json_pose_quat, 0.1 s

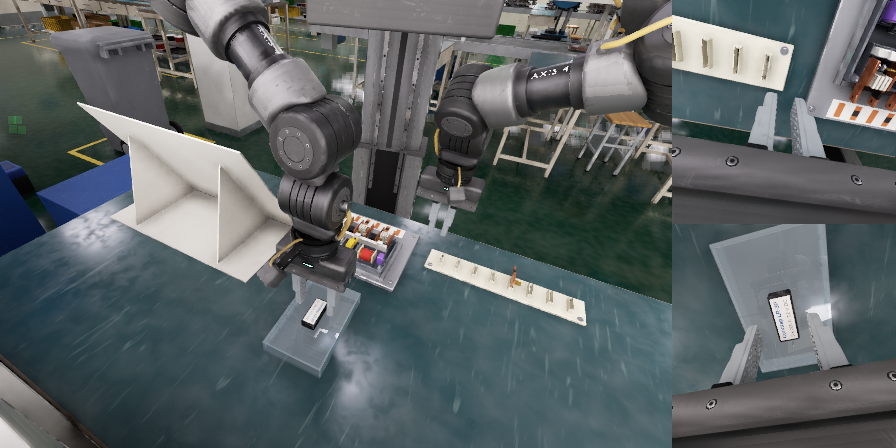R 515 -23 64, 0 0 -100, -15 -99 0, 46. L 268 160 79, 0 0 -100, -20 -98 0, 16. Base. Camera 837 92 502, -75 -20 -62, -29 96 3
{"right": {"position": [0.515, -0.023, 0.064], "rotation": [0.001, 0.997, -0.076, 0.002], "gripper": 0.046}, "left": {"position": [0.268, 0.160, 0.079], "rotation": [0.000, -0.995, 0.101, 0.000], "gripper": 0.016}, "base": [0.000, 0.000, 0.000]}

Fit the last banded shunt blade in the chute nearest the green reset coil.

{"right": {"position": [0.515, -0.022, 0.065]}, "left": {"position": [0.275, 0.219, 0.079], "rotation": [0.000, -0.995, 0.097, 0.000], "gripper": 0.019}}
